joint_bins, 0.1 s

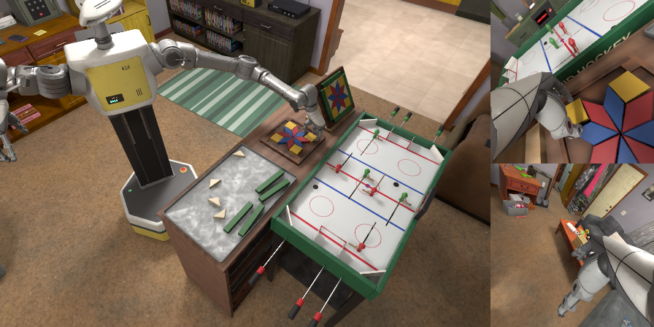R joints 90 115 -55 134 -85 89 -113, 375 -367 437, 0 0 -100, 91 -42 0, 104, tips 9 -10 133, 25 112 135, 7 113 135, -11 113 131. L joints 5 68 -1 70 65 -60 8, 490 787 44, -16 -7 -98, -91 -38 17, 34, tips 13 -16 134, 16 -86 135, 7 -47 80, -11 -43 71. Torso joints 746. Base. Camera 1293 -21 1129, -56 30 -77, 46 89 0

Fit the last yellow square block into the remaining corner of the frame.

128 128 128 128 128 128 128 255 128 128 128 128 128 128 128 128 128 128 128 128 126 128 129 130 128 128 129 85 128 128 128 128 128 128 128 128 128 128 128 128 128 128 128 128
